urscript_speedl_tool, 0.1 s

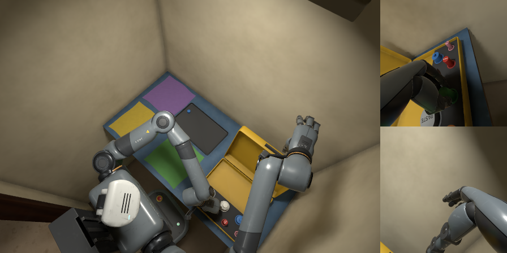R 351 695 294, 24 88 41, 46 -47 75, 96, tips 17 -13 122, 29 106 123, 6 107 125, -18 107 121. L 98 1197 103, -3 100 7, -96 -5 26, 17, tips 17 -29 123, 25 -63 123, 6 -64 123, -14 -42 56. Camera 1261, 0 91 42, 100 0 0

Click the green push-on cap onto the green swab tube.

speedl(in_tool([0.000, 0.000, 0.000, 0.00, 0.00, 0.00]), a=5) # right
rq_move(0) # right
set_thumb([0.000, 0.000, 0.000]) # right
set_index([0.000, 0.000, 0.000]) # right
set_middle([0.000, 0.000, 0.000]) # right
set_ring([0.000, 0.000, 0.000]) # right
speedl(in_tool([0.000, 0.000, 0.000, 0.00, 0.00, 0.00]), a=5) # left
rq_move(249) # left
set_thumb([0.000, 0.000, 0.000]) # left
set_index([0.000, 0.000, 0.000]) # left
set_middle([0.000, 0.000, 0.000]) # left
set_ring([0.000, 0.000, 0.000]) # left
